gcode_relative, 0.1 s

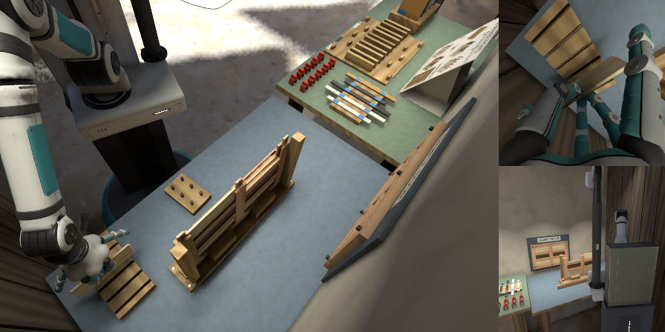R 535 -161 140, 0 0 -100, 93 37 0, 3, tips 0 -9 147, 99 -32 141, 6 7 148, -6 8 147, -99 -32 140. Base. Camera 845 70 934, -46 27 -85, 44 89 5

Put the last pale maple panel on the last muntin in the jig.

G91 G1 X0.4 Y0.4 Z0.4 A0.0 B0.0 C0.0 S0.0
M100 (middle) -1.1 -0.1 -1.1
M100 (ring) -1.0 0.6 1.1
M100 (little) 1.9 0.6 1.2
